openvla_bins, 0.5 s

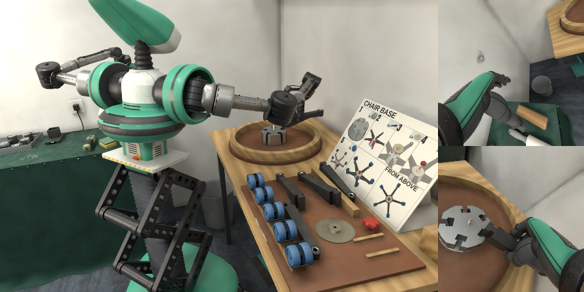R 363 -131 1467, 10 91 40, -27 -37 89, 24, tips 15 26 124, 21 66 125, 4 65 125, -12 63 122, -28 61 110. L -404 -315 1660, 10 90 42, -76 34 -55, 96, tips 15 12 123, 21 -106 124, 4 -106 125, -13 -107 122, -28 -104 102. Base. Camera 637, -9 -91 -41

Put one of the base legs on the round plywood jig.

128 152 140 129 128 127 25 128 128 128 128 128 128 128 128 128 128 128 128 128 128 128 128 128 128 128 128 128 255 128 128 128 128 128 128 128 128 128 128 128 128 128 128 128 128 128 128
